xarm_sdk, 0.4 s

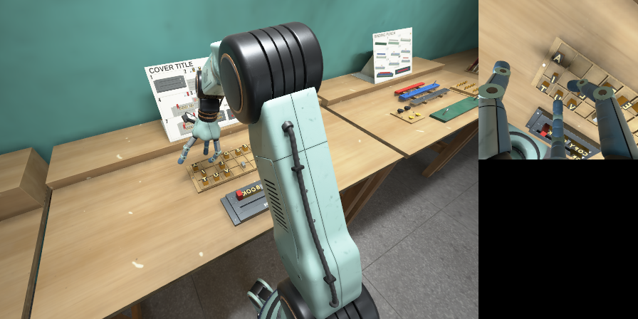R 450 -187 95, 6 18 -98, -35 -92 -19, 75, tips 0 -87 145, 22 13 147, -21 12 147. Base. Camera 28 146 577, 45 -57 -69, -78 -62 0
arm.set_servo_cartesian([449.9, -187.3, 94.9, -169.1, 0.5, -21.0])
arm.set_gripper_position(451)
arm.move_thumb(0.0, -87.5, 144.7)
arm.move_index(21.7, 12.6, 146.7)
arm.move_middle(-21.5, 11.7, 147.2)
base.move(0.0, 0.0, 0.0)

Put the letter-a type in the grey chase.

arm.set_servo_cartesian([495.8, -169.3, 63.1, -168.9, -0.2, -21.0])
arm.set_gripper_position(454)
arm.move_thumb(0.0, -87.7, 144.6)
arm.move_index(22.3, 12.8, 146.8)
arm.move_middle(-21.3, 11.7, 147.2)
